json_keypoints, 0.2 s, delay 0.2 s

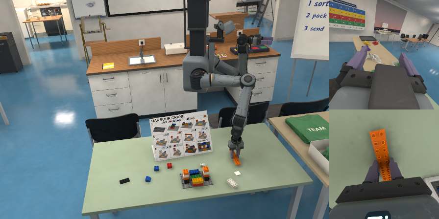R 340 -468 786, 0 0 -100, -93 -36 0, 31. L 518 127 1421, 99 -15 2, -15 -99 3, 94. Base. Camera 351 -1975 2014, -27 82 -50, 96 28 -6
{"right": {"points": [340.0, -467.8, 906.2, 363.5, -458.7, 786.2, 316.2, -476.9, 786.3]}, "left": {"points": [399.4, 145.9, 1419.2, 509.1, 71.2, 1422.8, 526.7, 183.8, 1419.7]}, "base": [0.0, 0.0, 0.000]}

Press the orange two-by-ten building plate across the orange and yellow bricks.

{"right": {"points": [297.7, -516.2, 955.6, 305.6, -510.3, 835.6, 289.7, -523.0, 835.7]}, "left": {"points": [399.4, 145.7, 1419.3, 509.2, 70.9, 1422.9, 526.8, 183.5, 1419.8]}, "base": [-0.2, -0.1, 0.000]}
